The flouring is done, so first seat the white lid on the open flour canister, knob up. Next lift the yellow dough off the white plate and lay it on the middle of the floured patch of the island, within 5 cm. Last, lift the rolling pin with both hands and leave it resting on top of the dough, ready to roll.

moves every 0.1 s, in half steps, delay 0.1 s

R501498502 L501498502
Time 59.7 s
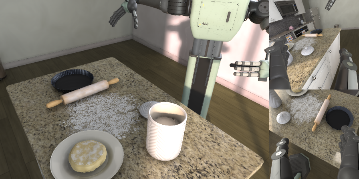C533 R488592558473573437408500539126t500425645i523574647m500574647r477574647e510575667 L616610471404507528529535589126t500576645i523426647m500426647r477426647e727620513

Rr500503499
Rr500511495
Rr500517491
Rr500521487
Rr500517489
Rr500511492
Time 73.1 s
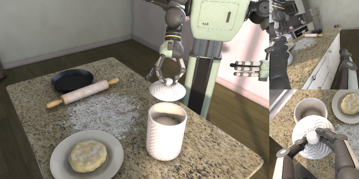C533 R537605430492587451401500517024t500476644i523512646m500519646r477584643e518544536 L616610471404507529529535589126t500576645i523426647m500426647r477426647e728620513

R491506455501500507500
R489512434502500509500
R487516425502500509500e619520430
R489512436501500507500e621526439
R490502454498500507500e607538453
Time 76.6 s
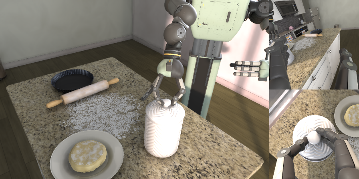C533 R533613407491587451402499517024t500479644i523514647m500520646r477584643e549555518 L616610471404507529529535589126t500576645i523426647m500426647r477426647e728620513

hold
hold
hold
R501518507
hold
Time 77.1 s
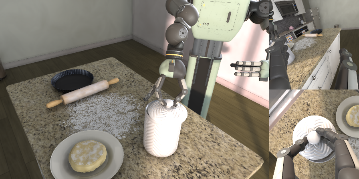C533 R535613406492587451401500516024t500478644i523514646m500520646r477584643e550555518 L617610471404506528529535589126t500576645i523426647m500426647r477426647e728620513

R499518508 L497498503
hold
L498500501
R499512508
R499504508
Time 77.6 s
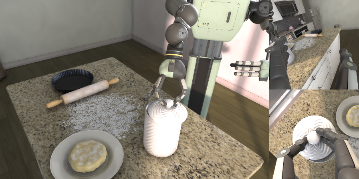C533 R535613406492587451401500516024t500478644i523513646m500520646r477584643e550555518 L616610471404507529529535589126t500576645i523426647m500426647r477426647e728620513

R499496508
R499490508
R499480508
R500470510
R500466510
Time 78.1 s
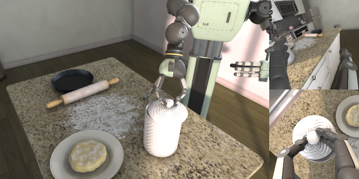C533 R535611406492587452401500516024t500477644i523513646m500519646r477584643e553554518 L616611471404507529529534589126t500576645i523426647m500426647r477426647e728620513

R499470511
R500480510
R499490508
hold
hold
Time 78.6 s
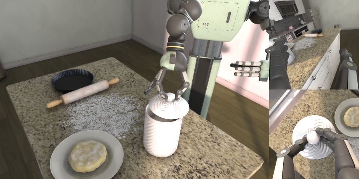C533 R535606406492587452401500517024t500477644i523513646m500519646r477584643e554553518 L616610471404507529529535589126t500576645i523426647m500426647r477426647e728620513

hold
hold
R495504528500502500500e463482512 L498498504
R496504545e421460530
R497494559e398456543
R499494574500498500500e400464549
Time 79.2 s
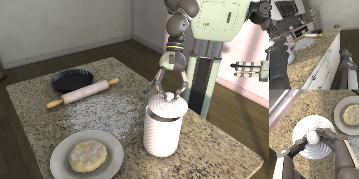C533 R535607410491587452402499518024t500477644i523513646m500519646r477584643e545548521 L616611470404506529529534589126t500576645i523426647m500426647r477426647e728620513

R501496577e414476550
R505500569e436486542
R505498553
R503498529
hold
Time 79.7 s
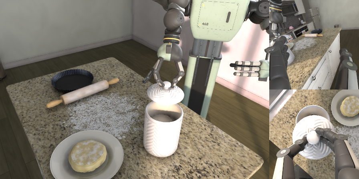C533 R535606428491587452401499517024t500477644i523513646m500519646r477584643e521541535 L616610471404507528529535589126t500576645i523426647m500426647r477426647e728620513

hold
R501498504
hold
R500496503
R497500490502500499500
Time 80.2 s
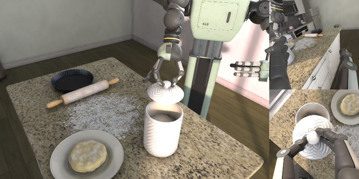C533 R535606428491587452401499517024t500477644i523513646m500519646r477585643e522541535 L616610471404507529529535589126t500576645i523426647m500426647r477426647e728620513

R495506475506500498500
R492510460509500498500
R493512454509500498500
R494510458507500499500
R493508467504502499500e622562443
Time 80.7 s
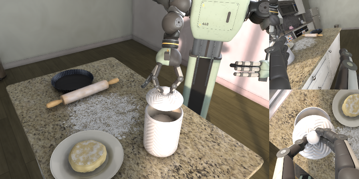C533 R533610418493591458401500517024t500477644i523513646m500519646r477585643e541548523 L616611471404507529529534589126t500576645i523426647m500426647r477426647e728620513

R496502477e593558459
R500500484498500501500e555544478
R495502491
R493506498
R494506502497500500500
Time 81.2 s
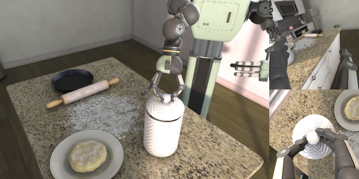C533 R533612411493592460401500517024t500477644i523513646m500519646r477585643e555557517 L616611471404507529529535589126t500576645i523426647m500426647r477426647e728620513

R498504504496500501500e488496502
R496506508493502501500e472486507
R496504511493502501500e461478512
R499500511494500499500e472486510
Re491500502
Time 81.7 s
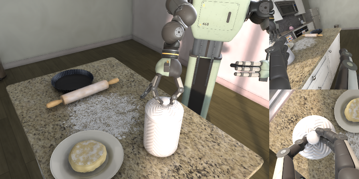C533 R532614411493590457402500517024t500477644i523512646m500519646r477585643e549553519 L616610471404506529529535589126t500576645i523426647m500426647r477426647e728620513

hold
hold
R500504510496500501500
R500506513494500502500
R499506511494500499500
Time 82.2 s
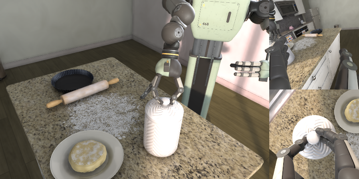C533 R533614411492589454401500517024t500477644i523512646m500519646r477585643e542551521 L616611471404506529529535589126t500576645i523426647m500426647r477426647e728620513

R499506508497500500500
hold
hold
R499506506500500500500
hold
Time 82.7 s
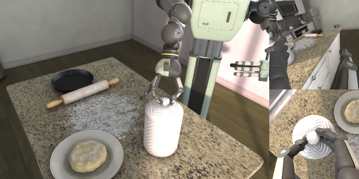C533 R533615412492588452401501517024t500477644i523512646m500519646r477585643e539550523 L616610471404507529529535589126t500576645i523426647m500426647r477426647e728620513

hold
R499508506i500490497m500490497
Rt500499502i500504502m500501501r500507496
Rt500471503i500535505m500533504r500508494
Rt500440494i500571494m500561497r500513490
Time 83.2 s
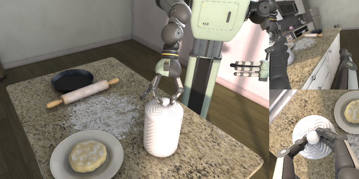C533 R533615412492587452401501517027t500476645i523515647m500520646r477588641e538550523 L616610471404507529529535589126t500576645i523426647m500426647r477426647e728620513

Rt500430483i500573486m500570489r500513489
Rt500445479i500552483m500549485r500511491
Rt500469483i500525487m500525487
Rt500483488i500516488m500517488
hold
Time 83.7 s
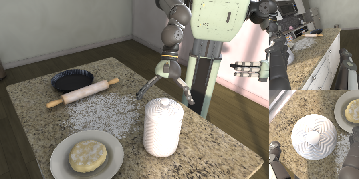C533 R533616412492588452401500517126t500404631i523596634m500595634r477602629e538551523 L616610471404507529529535589126t500576645i523426647m500426647r477426647e728620513

hold
Rt500496496
R498496504t500502502i500497502m500497502r500497502 L497498503493500501500t500497500i500503500m500503500r500503500
R499486506497500503500t500507506i500493504m500493505r500493504 L491496505477500504500t500494500i500506500m500506500r500506500
R499474506493502504500t500510508i500490506m500489506r500490505 L484492508457502507500t500491500i500509500m500509500r500509500
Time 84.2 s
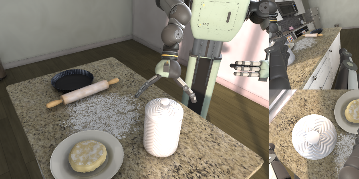C533 R532615411492587452401500517126t500399626i523599631m500600630r477601630e539551522 L616610471404507528529538588126t500574645i523428647m500428647r477428647e728620513

R501462507490502503500t500512509i500489507m500488507r500489506 L476490512431502511500t500490500i500510500m500510500r500510500
R498452507490502503500t500512510i500489508m500489508r500489507 L473488515415504513500t500490500i500510500m500510500r500510500
R492446506489504506500t500502501i500499501m500501499r500499500 L467488514407506513500t500492500i500510500m500510500r500510500
R484444503488504507500t500504502i500496502m500498501r500497501 L462486513405508511500t500494500i500511500m500511500r500511500
R465454498485504507500t500504503i500497502m500497502r500499501 L459486516405510508500t500494500i500511500m500511500r500511500
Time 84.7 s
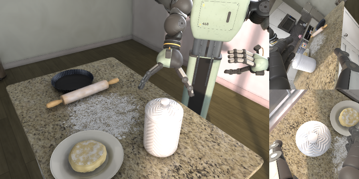C533 R531602412486581444402497520126t500411636i523587639m500589637r477588637e533543528 L607608474404516523523592531097t500560646i523445647m500445647r477445647e729615510

R448470497485506507500t500503503m500495504r500497503 L457484517406510505500t500494500i500511500m500511500r500511500
R439486496485506507500m500496503 L454484517408512501500t500492500i500511500m500511500r500511500
R435494494485504507500t500503502r500496503 L454484517408516501500t500492499i500512500m500512500r500512500
R435500494485504507500t500502501 L454484517406518500500t500491499i500505500m500505500r500505500
R435500494484504508500 L456484519408520499500t500490500i500505500m500505500r500505500
